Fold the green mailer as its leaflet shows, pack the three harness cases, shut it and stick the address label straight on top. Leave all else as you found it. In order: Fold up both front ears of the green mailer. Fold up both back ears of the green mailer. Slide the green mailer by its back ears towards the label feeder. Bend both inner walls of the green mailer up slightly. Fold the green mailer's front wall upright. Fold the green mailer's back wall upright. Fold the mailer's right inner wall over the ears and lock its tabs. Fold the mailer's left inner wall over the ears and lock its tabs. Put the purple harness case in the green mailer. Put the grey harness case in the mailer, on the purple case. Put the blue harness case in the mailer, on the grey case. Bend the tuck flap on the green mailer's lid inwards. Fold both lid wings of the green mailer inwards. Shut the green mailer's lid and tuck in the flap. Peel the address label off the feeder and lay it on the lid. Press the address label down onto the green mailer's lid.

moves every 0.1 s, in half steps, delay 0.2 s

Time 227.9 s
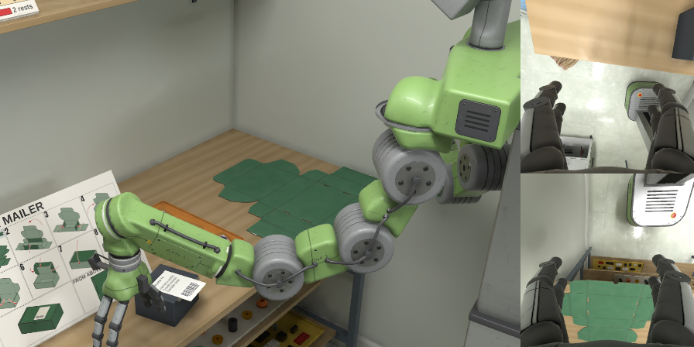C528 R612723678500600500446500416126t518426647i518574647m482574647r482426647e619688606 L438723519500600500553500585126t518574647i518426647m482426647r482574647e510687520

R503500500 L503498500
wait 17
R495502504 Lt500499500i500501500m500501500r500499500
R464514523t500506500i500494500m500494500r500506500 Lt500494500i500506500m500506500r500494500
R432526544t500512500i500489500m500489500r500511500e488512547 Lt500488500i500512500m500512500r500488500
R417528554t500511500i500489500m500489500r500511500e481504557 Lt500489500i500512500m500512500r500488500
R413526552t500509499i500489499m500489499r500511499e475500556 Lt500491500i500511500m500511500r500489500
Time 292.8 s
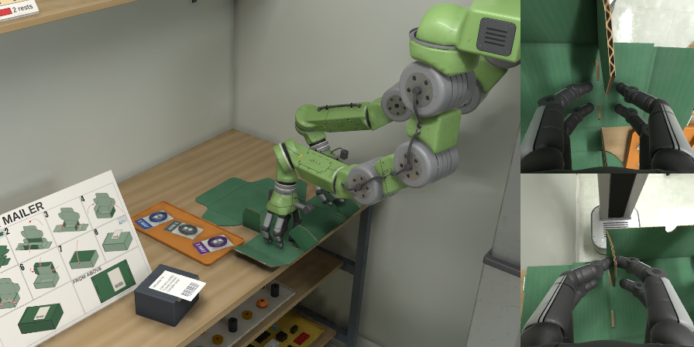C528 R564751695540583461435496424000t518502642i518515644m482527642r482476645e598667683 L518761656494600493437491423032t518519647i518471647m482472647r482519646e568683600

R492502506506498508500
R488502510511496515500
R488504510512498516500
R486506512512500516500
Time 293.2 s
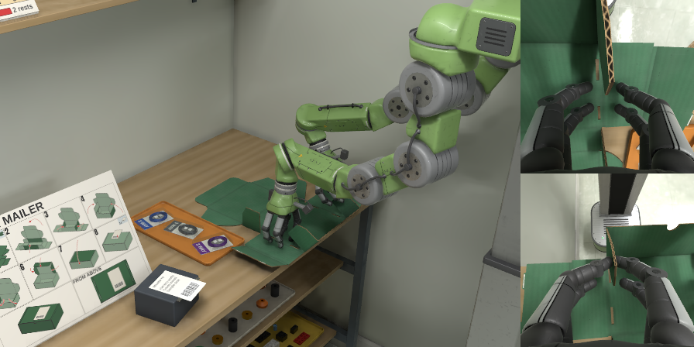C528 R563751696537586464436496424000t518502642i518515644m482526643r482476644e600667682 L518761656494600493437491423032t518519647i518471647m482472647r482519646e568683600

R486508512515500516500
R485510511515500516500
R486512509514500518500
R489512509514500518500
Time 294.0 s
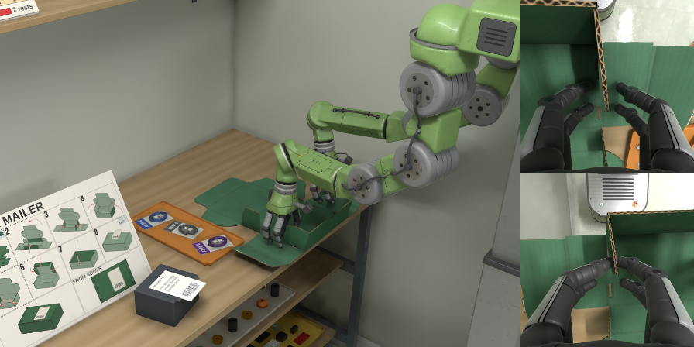C528 R557754701514597482438494422000t518503641i518515644m482526643r482476644e612677674 L518761656494600493437491422033t518519647i518471647m482472647r482519646e568683600

R497510503509500511500
hold
hold
Lt500490500i500500499m500499500
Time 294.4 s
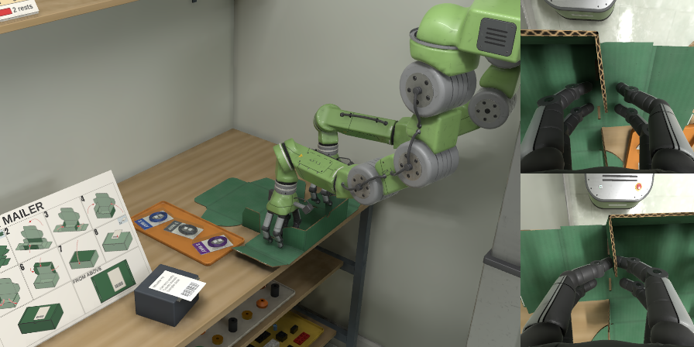C528 R556755702505599489438494422000t518503641i518516645m482526643r482476644e617681671 L518761656494600493438491422033t518519647i518471647m482472647r482519646e568683600

Lt500471488
Lt500468481i500505500
Lt500471478i500510501m500496500
L502514491t500483485i500509502m500493501
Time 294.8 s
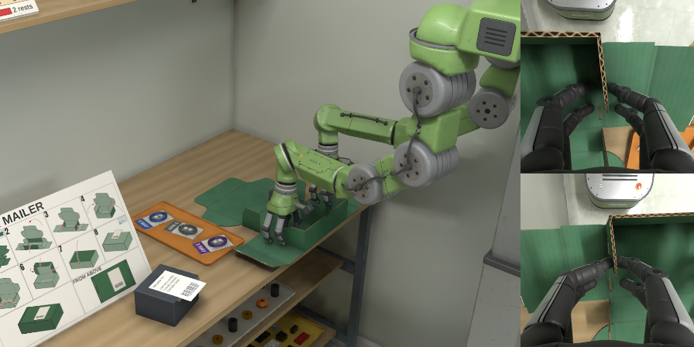C528 R556755703505599489438494422000t518503641i518516645m482526643r482476644e618681671 L518761656494600494437491422013t518501642i518472645m482473646r482519646e568683600

Lt500484486m500491502
Lt501483484m500490502
Lm500492502
Lm500494502
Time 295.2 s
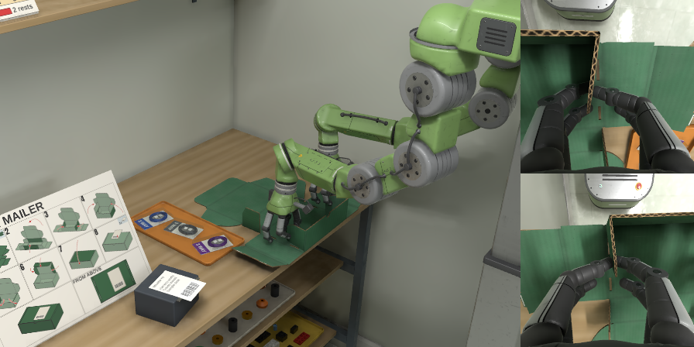C528 R556755702505599489438494422000t518503641i518516645m482526643r482476644e618681671 L518761656494600493437491422000t518486633i518471647m482469646r482519646e568683600

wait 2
Rt500508495i500487495 Lm500503499
R500504500t500499500i500499500 Lm500505499
Ri500501500m500501500r500499500 Lm500506499
R500496500t500498500i500501500m500502500r500498500
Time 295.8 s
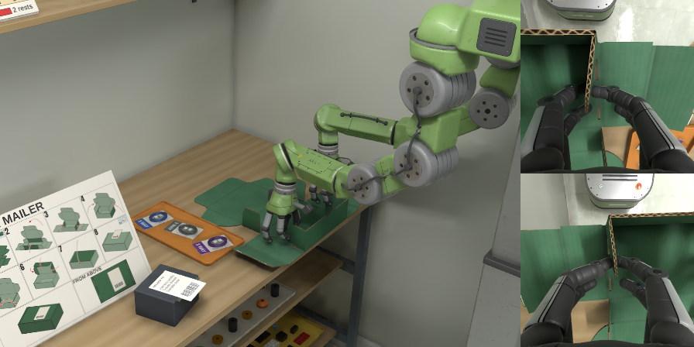C528 R556755702505599489438494422000t518503641i518516645m482526643r482476644e618681671 L518761656494600494437492423000t519485632i518470647m482469647r482519646e568683600

R497466503t500498500i500501500m500503500r500497500 Lm500499500
R489436509t500498500i500502500m500504500r500496500
R473436521t500486503i500506501m500507502r500494501
R458452535498500496500t500480504i500506501m500506503
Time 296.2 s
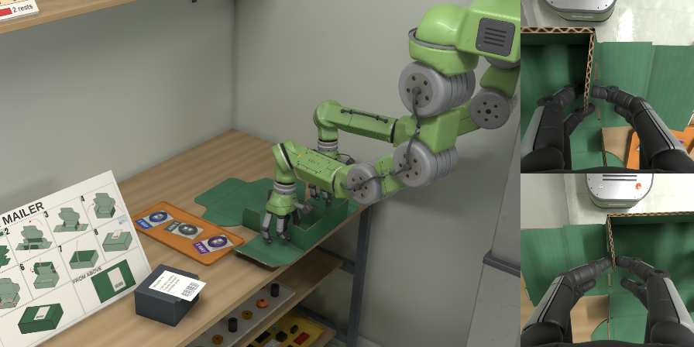C528 R555750703505599490438495422002t518500641i518518645m482528643r482474645e618680670 L518761656495600493437492423000t519484632i518469647m482473646r482519646e568683600

R440470548t500481504i500504501r500497502
R432486554497500497500t500488502m500500502r500500501
R443500545m500498501r500503501
R456508533500498500500i500501500m500496500r500504500
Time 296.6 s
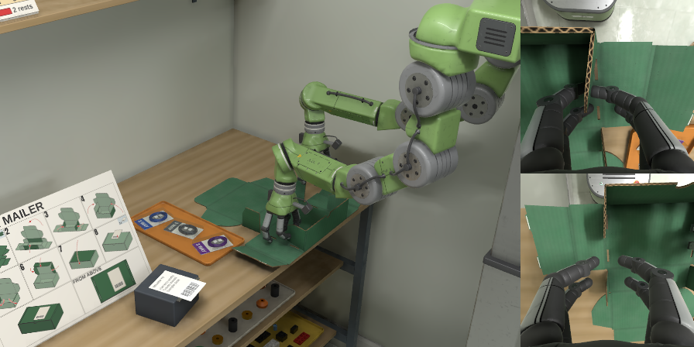C528 R544741711507599488438495422028t518480646i518523646m482535646r482468646e607672677 L518761656495600493437492423000t519484632i518469647m482471646r482519646e568683600

R474510520m500496500r500505500
R485506511501500501500t500499500m500495500r500505500
R493504505m500495500
Rm500495500
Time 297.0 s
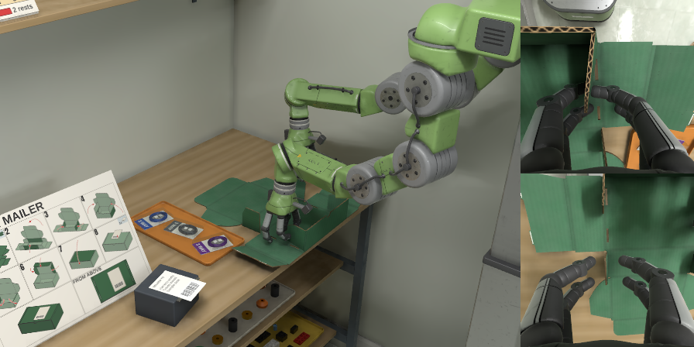C528 R536743718508599487439495421032t518476646i518524646m482531646r482473646e595662686 L518761656495600493437492423000t519485632i518470647m482471646r482519646e568683600

Rm500496500
hold
hold
hold
R503502500
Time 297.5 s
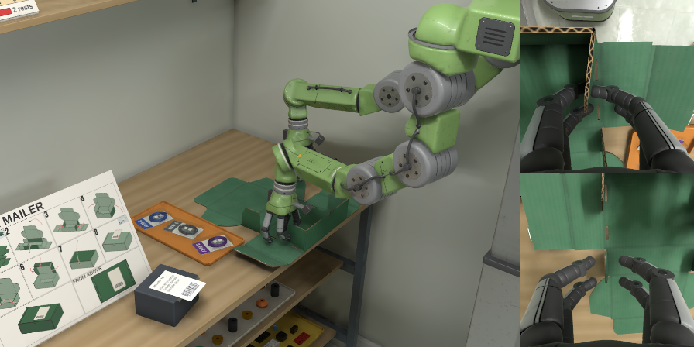C528 R535743718508599488438495421033t518476646i518524646m482525646r482475646e594661686 L518761656495600493437492423000t519484631i518469647m482471646r482519646e568683600

hold
R503500500
hold
R503500500
hold
R501506501
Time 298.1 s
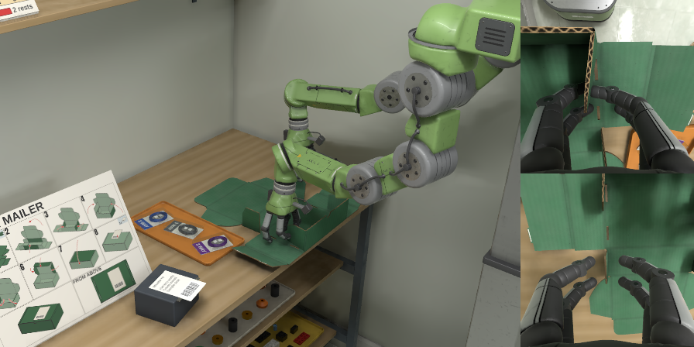C528 R535743718508599488438495421033t518476646i518524646m482525646r482476646e594662686 L518761656495600493437492423000t519484631i518469647m482471646r482519646e568683600

R500520500
R501530499
R500530500
R501522501
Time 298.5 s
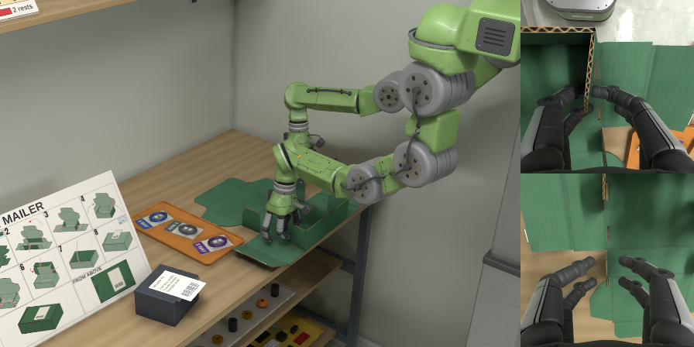C528 R535746718508599488438495421033t518476646i518524646m482525646r482476646e593662687 L518761656495600493437492423000t519485632i518469647m482471646r482519646e568683600

R501510501
hold
hold
hold
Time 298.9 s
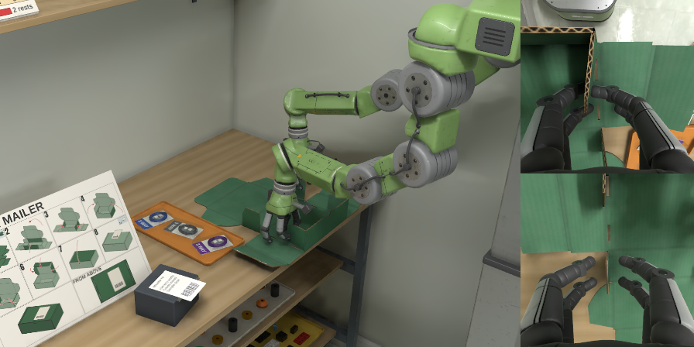C528 R535750718508599488438495421033t518476646i518524646m482525646r482476646e592661688 L518761656495600493437492423000t519484632i518469647m482471646r482519646e568683600

Rt500518500i500489500m500490501r500512500
Rt500526493i500482494m500482494r500518494
Rt500526491i500482493m500482493r500518493
Rt500519490i500482492m500482492r500518492
Rt500519489i500483491m500483491r500516491
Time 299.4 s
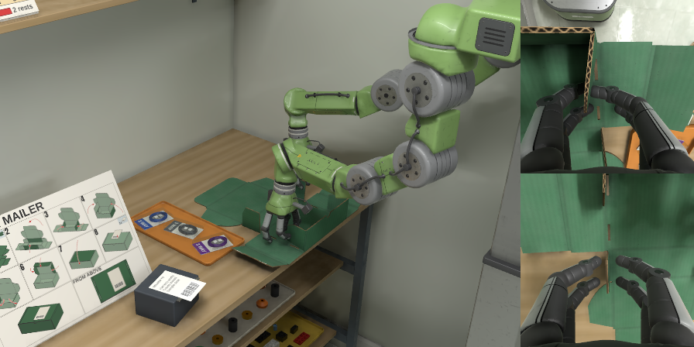C528 R535750718508599488438495421010t518490645i518516645m482517646r482484646e592661688 L518761656495600493437492423000t519484631i518469647m482471646r482519646e568683600

Rt501524486r500514493
Ri500483491m500483491r500516490
Rr500516490
Rt500520487i500480490m500481490r500515489
